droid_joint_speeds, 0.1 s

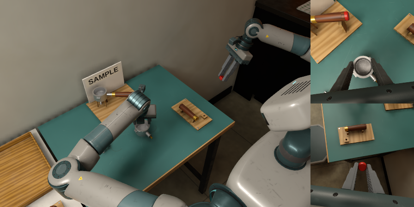R joints 65 75 -54 110 -80 85 -37, 535 -414 155, 15 33 -93, 94 -33 3, 25. L joints 74 27 -79 110 -119 81 44, 629 15 65, 33 -24 -91, -60 -80 0, 54. Torso joints 646. Base. Camera -2 429 971, 54 -43 -72, -63 -77 -2

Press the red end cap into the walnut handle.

[0.00, 0.00, 0.00, 0.00, 0.00, 0.00, 0.00, 0.88, -0.07, 0.00, -0.03, -0.02, -0.08, -0.05, -0.01, 0.58, 0.000, 0.000, 0.000, 0.00]
